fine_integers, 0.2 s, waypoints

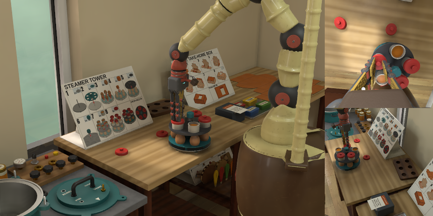R 468 -65 152, 0 0 -100, -34 -94 0, 22. Base. Camera 75 1824 928, 22 -91 -36, -97 -24 0
46848,-6461,15220,30926,-5466,-25,2175,0,0,0

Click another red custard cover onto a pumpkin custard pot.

47009,-6604,16473,30919,-5465,-40,2476,-2,-13,1
